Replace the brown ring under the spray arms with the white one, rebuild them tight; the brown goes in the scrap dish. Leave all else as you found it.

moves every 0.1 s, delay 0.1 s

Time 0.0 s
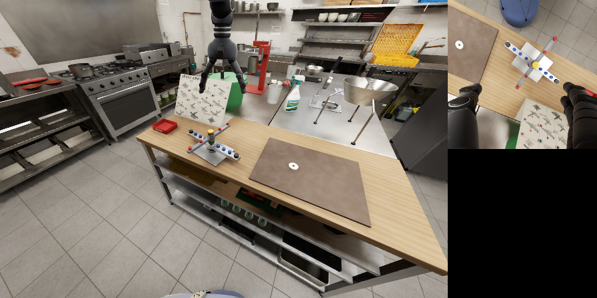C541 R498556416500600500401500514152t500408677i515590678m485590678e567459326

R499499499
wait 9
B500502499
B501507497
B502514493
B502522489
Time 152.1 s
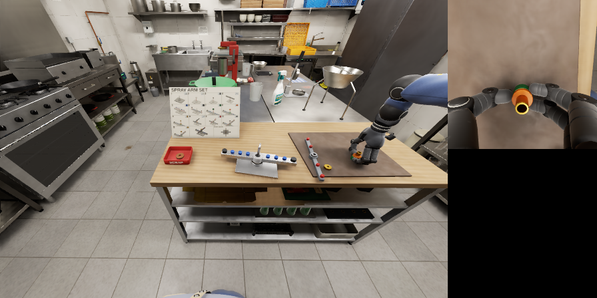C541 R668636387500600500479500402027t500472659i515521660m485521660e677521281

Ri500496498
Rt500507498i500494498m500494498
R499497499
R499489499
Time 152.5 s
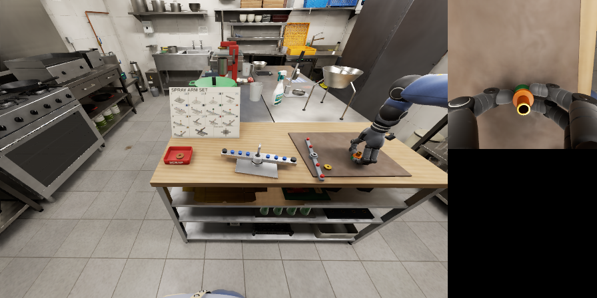C541 R668636387500600500479500402025t500474658i515521660m485522660e677521281

R499479499
R498466499
R495457499
R487456499e494482501
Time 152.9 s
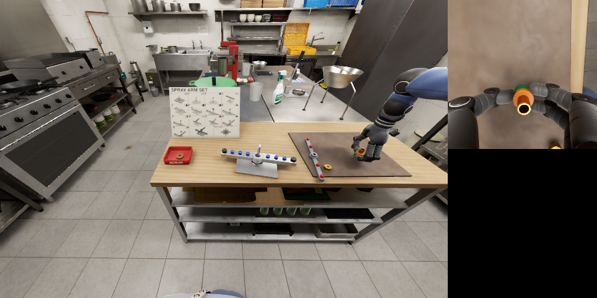C541 R668631386500600500479500402024t500475658i515521660m485522660e677518280

R477462499e492481503
R464473498
R452482497
R446488497
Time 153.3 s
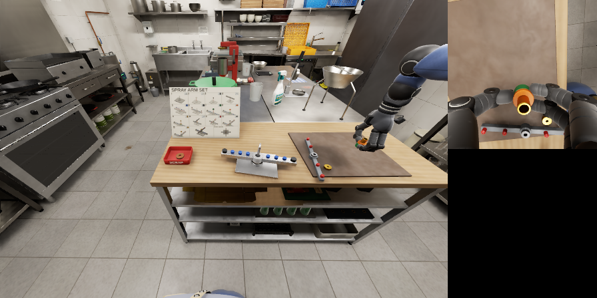C541 R659613386500600501479501402024t500475658i515521660m485522660e675510279

R443491497e490492515
R442491497499500500500e487488516
R442491496e482479516
R443492496e482480516
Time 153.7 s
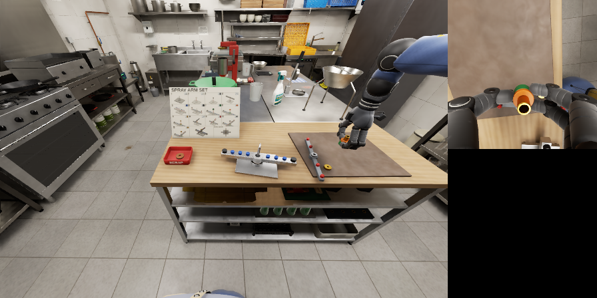C541 R638610386500600500479501402024t500475658i515521660m485522660e671506284

R442490496e483485518
R443491497e484491519
R442492497e483492521
R443492497e481492522
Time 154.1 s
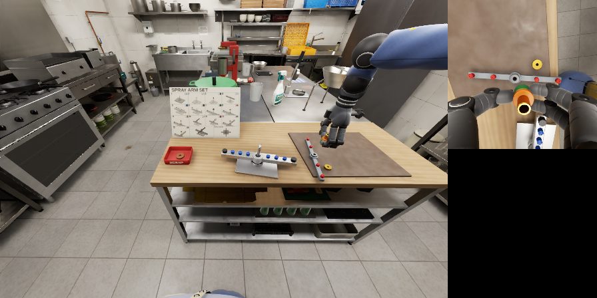C541 R611606385501600500479500402024t500475658i515521660m485522660e663498292

R443491497e480492522
R442491496e478493523
R442491496e477493523
R443492497e475493524
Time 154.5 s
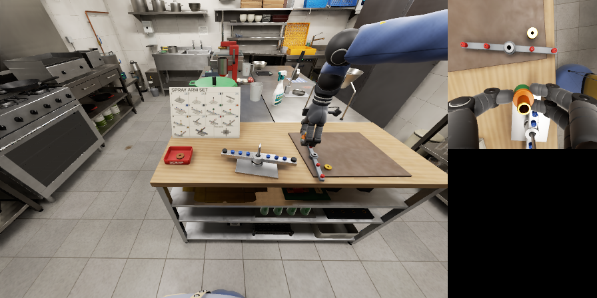C541 R587603384501600500479500402024t500475658i515521660m485522660e653493302

R443493497e473493525
R443495497e471495526
R444497497e471497525
R447499497e471498524
